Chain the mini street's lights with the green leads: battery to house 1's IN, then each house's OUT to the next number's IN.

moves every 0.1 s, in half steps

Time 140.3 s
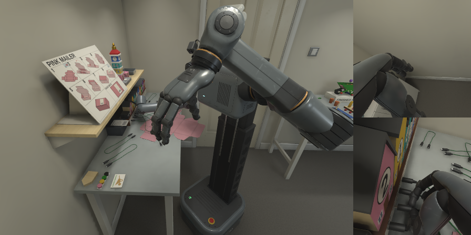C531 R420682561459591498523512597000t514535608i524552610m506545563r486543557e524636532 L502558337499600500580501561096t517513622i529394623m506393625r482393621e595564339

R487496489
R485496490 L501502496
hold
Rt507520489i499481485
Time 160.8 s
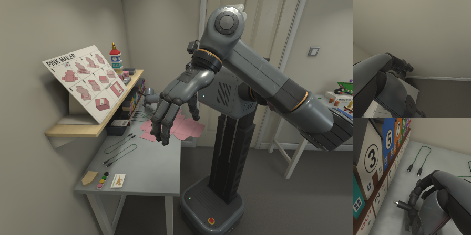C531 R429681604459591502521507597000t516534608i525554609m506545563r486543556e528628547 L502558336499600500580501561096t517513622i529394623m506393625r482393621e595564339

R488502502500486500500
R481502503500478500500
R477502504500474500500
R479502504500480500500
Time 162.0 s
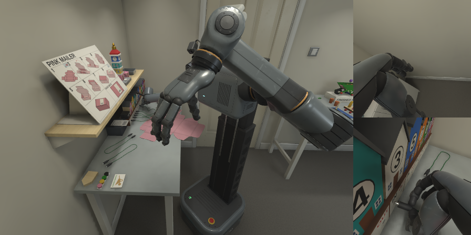C531 R422682604460591495502507600000t516534608i525553609m506545563r486543556e525625550 L502558336499600500580501561096t517513622i529394623m506393625r482393621e595564339

Rt503511495i499492495
R494498498t503512494i499491494
Rt504512494 L501500498
hold
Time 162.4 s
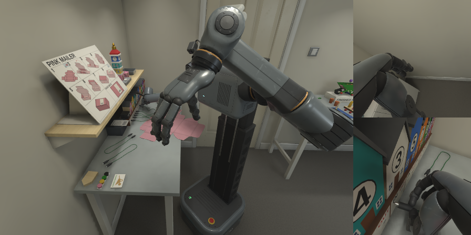C531 R421682604460591495502507600000t515534608i524553609m506545563r486543556e524625550 L502558336499600500580501561096t517513622i529394623m506393625r482393621e595564339

R498500499 L500500500
R502500501 L497500501
R506498500
R513498499t504510495i499492496
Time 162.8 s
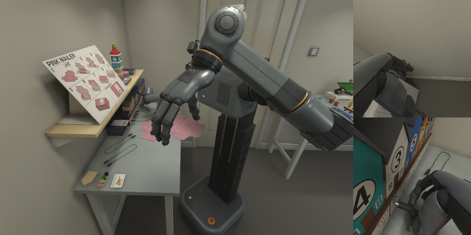C531 R422682604459591495501507600000t515534608i524553609m506545563r486543556e525625550 L502558336499600500579501561096t517513622i529394623m506393625r482393621e595564339

R517500500t504507497i500495498
R515500500t504506497i500496498
R511500500t503506497
Re506494507
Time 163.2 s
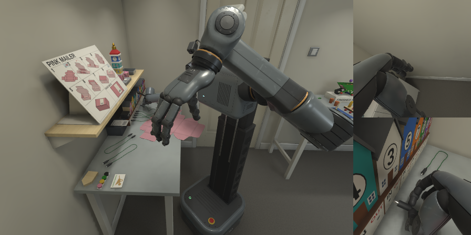C531 R425682604459591495502507600000t517534608i525553609m506545563r486543556e528626550 L502558336499600500579501561096t517513622i529394623m506393625r482393621e595564339

hold
hold
hold
R498502499498496499500
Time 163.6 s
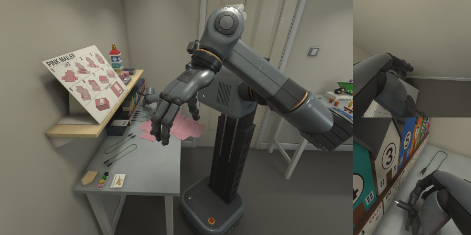C531 R425682604459591495502507600000t517534608i525554609m506545563r486543556e528625550 L502558336499600500579501561096t517513622i529394623m506393625r482393621e595564339

R496504500499494497500
R492504503
R488504502500496500500
R488502502
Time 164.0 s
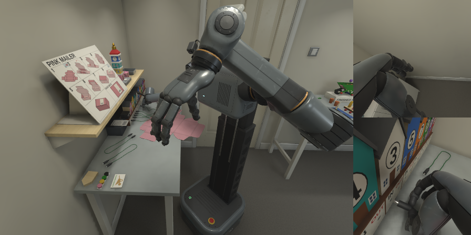C531 R423683604461592493498507600000t517534608i525554609m506545563r486543556e527624551 L502558336499600500580501561096t517513622i529394623m506393625r482393621e595564339

R489500500
R492498499
R494498500
hold
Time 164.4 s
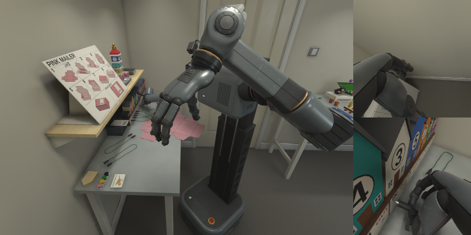C531 R422683605461592493498507600000t516534608i524553609m506545563r486543556e525624551 L502558336499600500580501561096t517513622i529394623m506393625r482393621e595564339

Rt502508496
Rt503509496i500494497
Rt503510495i499493496
R497500497t503512494i499490495r500499501
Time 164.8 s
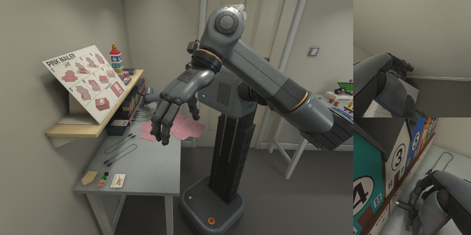C531 R421683605461592493498507600000t516534608i524553609m506545563r486543556e525624551 L502558336499600500580501561096t517513622i529394623m506393625r482393621e595564339

R494496493t505518490i499485491
R492494488t505519489i499484490
R492494488t506517491
R492496493t506512494i499489493m500500499r500501499
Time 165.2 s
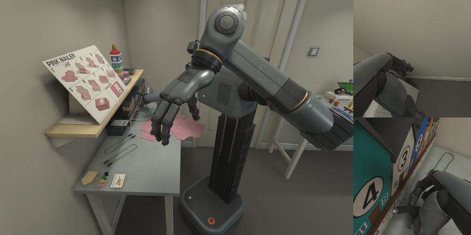C531 R420682602460591493498507600000t514538606i524551609m506545563r486542557e524624551 L502558336499600500579501561096t517513622i529394623m506393625r482393621e595564339

R494500498t504507497i499492495
R496500499t504504499i500495497m500500501
R496500499t504503500i500496498m500499503r500499502
Rm500499504r500498503
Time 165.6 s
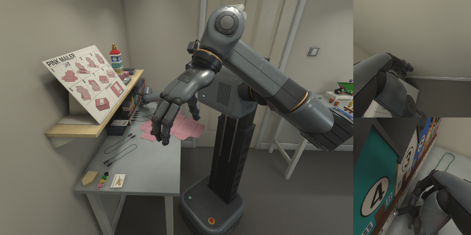C531 R419682602460592493498507600000t514538607i524551609m506545564r486543557e524624550 L502558336499600500579501561096t517513622i529394623m506393625r482393621e595564339

Rt504504499i499495497
Rt504505498i499494496r500499502
Rt505506498i500493496m500500501
Rt505507497i500493495
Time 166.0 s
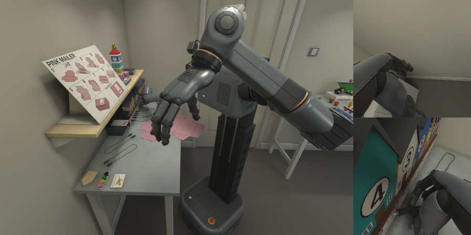C531 R419682602460591493498507600000t514538607i524551610m506544567r487541560e524624550 L502558336499600500580501561096t517513622i529394623m506393625r482393621e595564339

Ri500492495
Rt505508496m500500501r500500501
Ri499491494
Rt505509496i499490493
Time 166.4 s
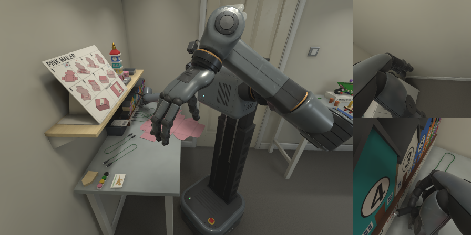C531 R419682602460591493498507600000t513538607i524550609m506544568r487541561e524624550 L502558336499600500580501561096t517513622i529394623m506393625r482393621e595564339

Ri499491494m500500498r500501498
Rm500500497
Rr500501497
R496500499m500501498
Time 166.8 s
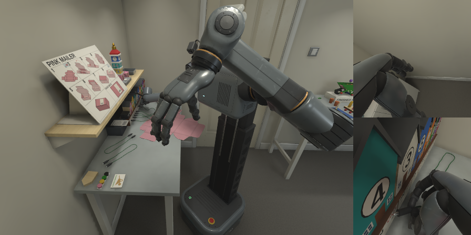C531 R419682602460592493498507600000t513538607i524550610m506544565r487542558e523624550 L502558336499600500579501561096t517513622i529394623m506393625r482393621e595564339

R493498495
R490498494t505507497i499492495m500501499
R488498493t505504499i500495497m500500501
R488500493m500499503r500499502
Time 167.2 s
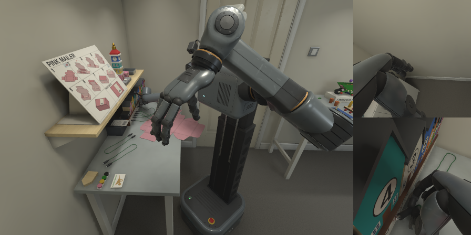C531 R417681601460592493498507600000t512539607i524550610m506545565r486542557e522625550 L502558336499600500580501561096t517513622i529394623m506393625r482393621e595564339

R488500493m500499504r500499503
R487498495m500499504r500499504
R488498497r500499503
Rm500500502
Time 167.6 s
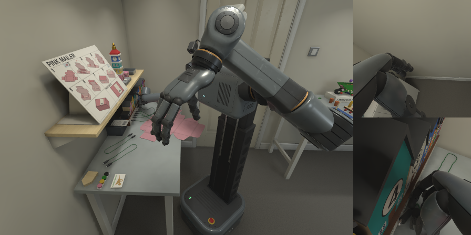C531 R416681600460592493498507600000t511539607i524550610m506544569r487541562e521625550 L502558336499600500580501561096t517513622i529394623m506393625r482393621e595564339

R491500496r500500502 L500500500
Rm500500501
hold
hold
Rt507505499i500494496 L496502499
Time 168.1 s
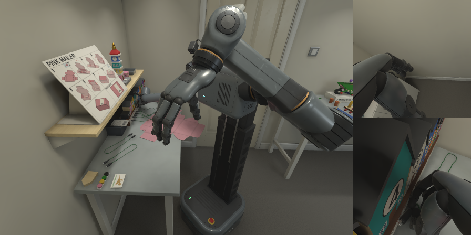C531 R416681600460592493498507600000t511539606i524550610m506544571r487541563e520625550 L503558336499600500580501561096t517513622i529394623m506393625r482393621e595564339

hold
Rt507506498i499493494r500500499
R494500498t507506498i499492494
R496500499t507507497
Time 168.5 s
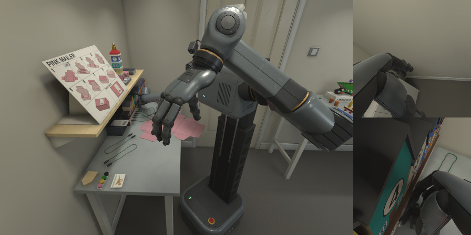C531 R416681600460591493498507600000t511540607i524550610m506544571r487541562e521625550 L503558336499600500580501561096t517513622i529394623m506393625r482393621e595564339

R498500499i499491493
R499500502t507508497 L497500501
Rt507505498i500495495r500500501
Rt506498500i501504498m500500503r500499503
R498500499t507492501i501511499m500500504r500499504 L498500499
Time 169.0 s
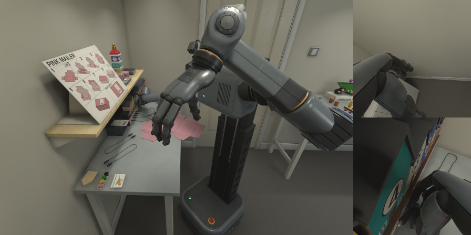C531 R416681600460591492498507600000t511540606i524550609m506544571r487541563e521625550 L503558336499600500579501561096t517513622i529394623m506393625r482393621e595564339

Rt507491502i501512500
Rt505490502i501511501r500500502
Rt501496501i501508501m500500501
Rt500499500
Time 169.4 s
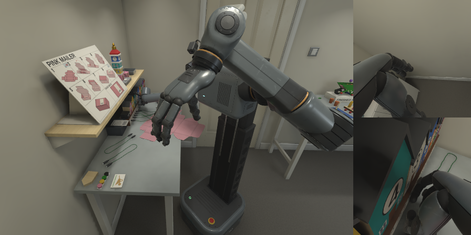C531 R416681600460591493498507600006t518530608i525561608m506544575r487540567e521625549 L502558336499600500579501561096t517513622i529394623m506393625r482393621e595564339

hold
R499496502
R501490503t499499500i500504501
R508482501i500503501
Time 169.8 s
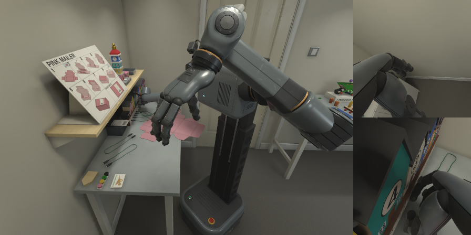C531 R416680600460591493498507600007t518530608i526565609m506544575r487540567e521625550 L502558336499600500579501561096t517513622i529394623m506393625r482393621e595564339

R517474500t500497500i501504501
R526470500t500498500i500501500
R530468501t500498500i500499500
R526474500e527490513
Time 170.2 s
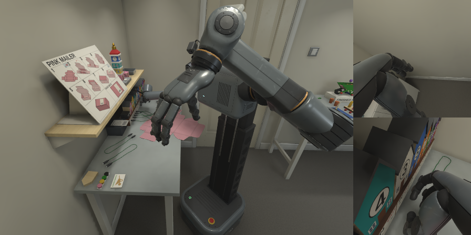C531 R421674600460591493498507600011t517528608i526567609m506544575r487540567e527624551 L502558336499600500579501561096t517513622i529394623m506393625r482393621e595564339

R517482500t500499500e519492512
R508490501
hold
R500500500
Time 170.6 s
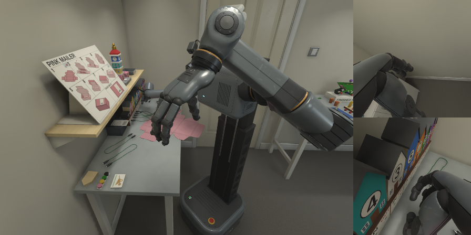C531 R423672600460592493498507600011t517527608i526566609m506544575r487540567e530623553 L502558336499600500579501561096t517513622i529394623m506393625r482393621e595564339

hold
hold
R503502497500496500500
R505502493500492500500
R508504490499484502500
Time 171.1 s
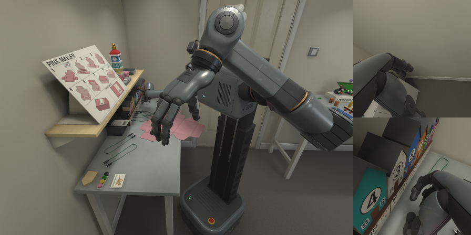C531 R424672600461592492496507600011t517527608i526566609m506544575r487540567e531623553 L502558336499600500580501561096t517513622i529394623m506393625r482393621e595564339

R510504487499476504500
R514506482498472506500
R516506481498468506500
R516508481498468506500
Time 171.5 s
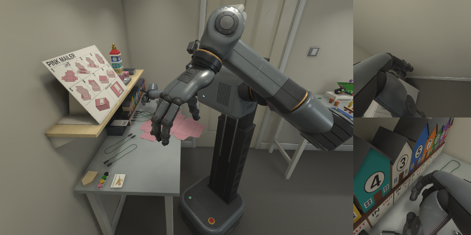C531 R426673596460590484478507597011t517527608i526566609m506544575r487540567e539621554 L502558336499600500579501561096t517513622i529394623m506393625r482393621e595564339

R514506480498468506500
R514508482498468506500
R513510484498470506500e526470521
R510514487497476503500
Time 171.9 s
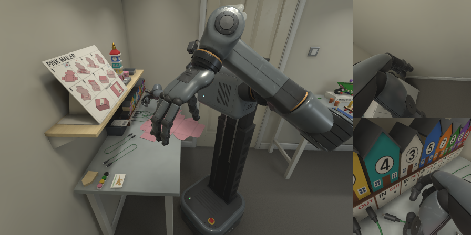C531 R429675591462589474455507589011t517527608i526566609m506544575r487540567e545616557 L502558336499600500580501561096t517513622i529394623m506393625r482393621e595564339

R508518490497484501500
R504518495499492502500
R501514498
hold
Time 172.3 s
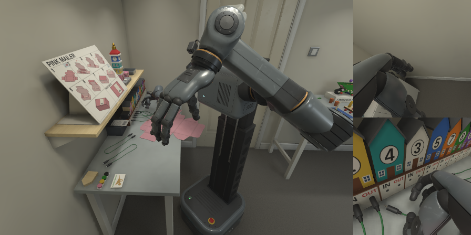C531 R430678590463588469446507584011t517527608i526566609m506544575r487540567e546615558 L502558336499600500580501561096t517513622i529394623m506393625r482393621e595564339

hold
hold
R495506496
R488514493
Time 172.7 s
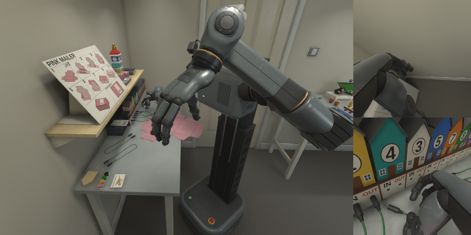C531 R430680589463588469446507584011t517527608i526566609m506544575r487540567e546615558 L502558336499600500580501561096t517513622i529394623m506393625r482393621e595564339

R477524487
R473528483500498500500
R474530483
R481528488
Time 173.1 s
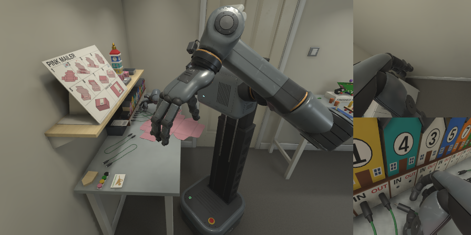C531 R424686586463588469446507584011t517527608i526566609m506544575r487540567e540619556 L502558336499600500579501561096t517513622i529394623m506393625r482393621e595564339

R491524494
R499520497
R500514500
R500510500
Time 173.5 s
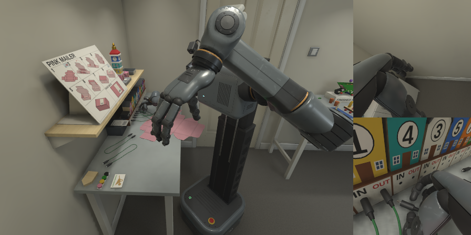C531 R423688585463588469446507584011t518527607i526566609m506544575r487540567e538621554 L502558336499600500579501561096t517513622i529394623m506393625r482393621e595564339

hold
R502510501
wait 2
R502506501
R504502501t499499502
Ri500500499
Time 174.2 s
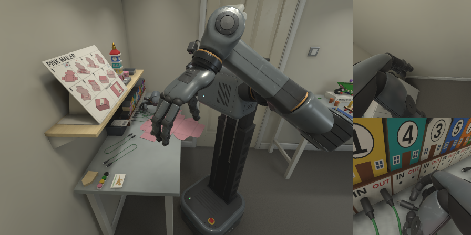C531 R424688585463588469446507584011t518528607i526566609m506544575r487540567e538621554 L502558336499600500579501561096t517513622i529394623m506393625r482393621e595564339

R502504501
Ri500499500
Rt499504500i499496500
hold
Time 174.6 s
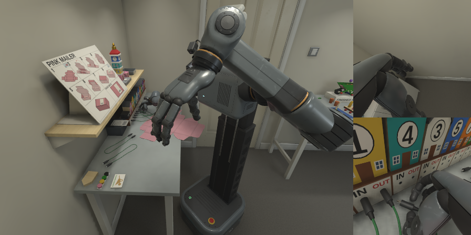C531 R424688585463588469446507584008t518529607i525563609m506544575r487540567e538621554 L502558336499600500579501561096t517513622i529394623m506393625r482393621e595564339

Ri499495500
Ri500496500
Rt500502500i500496500 L499500502
Ri500495500
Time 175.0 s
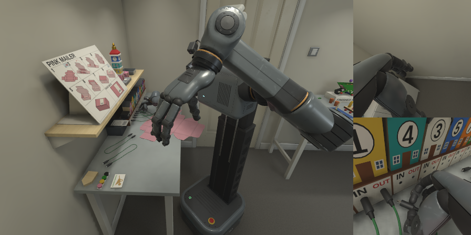C531 R424688585463588469446507584003t518532607i525558609m506544575r487540567e538621554 L502558336499600500579501561096t517513622i529394623m506393625r482393621e595564339

Rt499502500
Rt499498501i500501500
Rt500501500i500499499m500500499r500500499
Rt500502499i500497498m500500497r500500497
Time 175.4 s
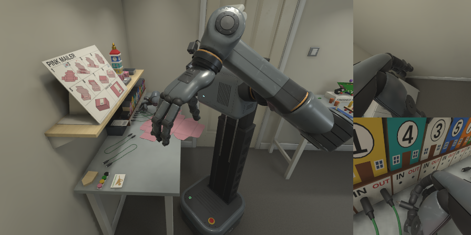C531 R424689585463588469446507584002t518532607i525557609m506544574r487540566e538621554 L502558336499600500580501561096t517513622i529394623m506393625r482393621e595564339

hold
R502500501t500503500i500496499m500500497r500500497
R502492501m500500497r500500497
R502484501t500503500i500497499m500500497r500500497
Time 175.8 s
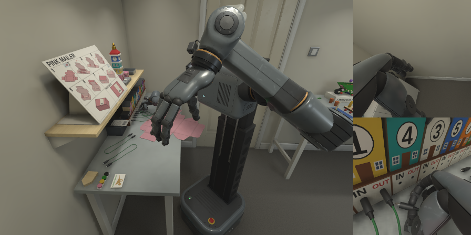C531 R424688585463588469446507584001t517533607i525556609m506544570r487540562e539621554 L502558336499600500579501561096t517513622i529394623m506393625r482393621e595564339

R500480500t500502499i500498499m500500497r500500497
R500482500r500501498
R500486500r500501500
hold
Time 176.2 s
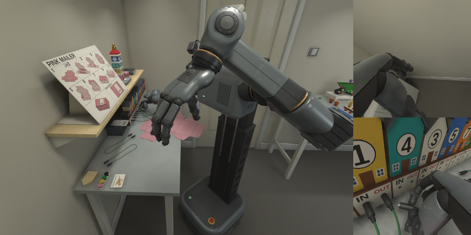C531 R424684585463588469446507584001t517533607i525556609m506544568r487541560e540620555 L502558336499600500580501561096t517513622i529394623m506393625r482393621e595564339

hold
hold
R500492500t501504499i500497498
R501482503500502500500i500496498m500501498r500501498
R503474508500508500500t502505499i500495498m500500497
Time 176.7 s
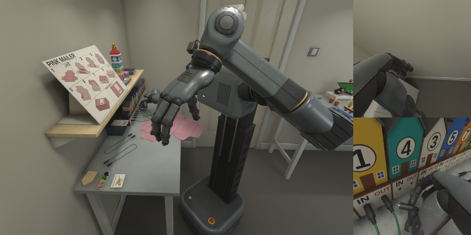C531 R424683586463588469446507584000t517533607i525555609m506544567r487542560e540619555 L502558336499600500580501561096t517513622i529394623m506393625r482393621e595564339

R506474511501514498500m500500497r500501497
R510482517501522498500m500501498
R514490525501530498500t501505498r500501498
R516496526501534498500e498520478
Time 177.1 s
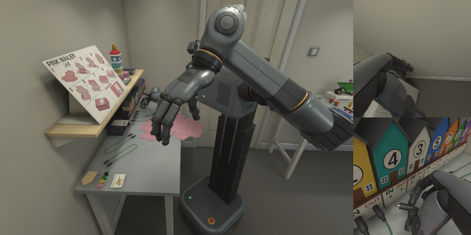C531 R426678590460588475460507591000t517533607i525555609m506545564r486543557e541622553 L502558336499600500579501561096t517513622i529394623m506393625r482393621e595564339

R515498527501536496500t501506498m500500499e494518478
R515500527501536496500t502505498e489520478
R515498527501536496500i500495497e487520480
R517498528501536496500e483518483
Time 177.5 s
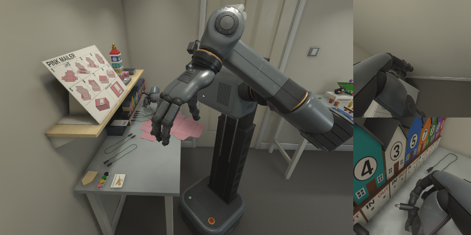C531 R429678596457589487486507599000t517534607i525555609m506545563r486543557e539626548 L502558336499600500579501561096t517513622i529394623m506393625r482393621e595564339

R515500527501536498500t502505498e481514484
R509502527501532498500
R500504522501526498500
R490510515501518498500
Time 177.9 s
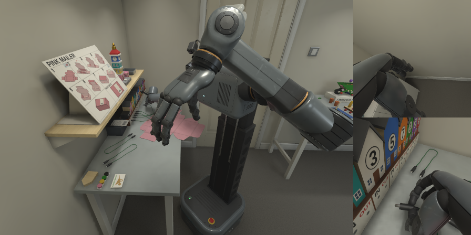C531 R431678602456590497509508599000t517534607i525555609m506545563r486543557e534628546 L502558336499600500580501561096t517513622i529394623m506393625r482393621e595564339

R484516509501510498500
R484514502
R487510501
hold
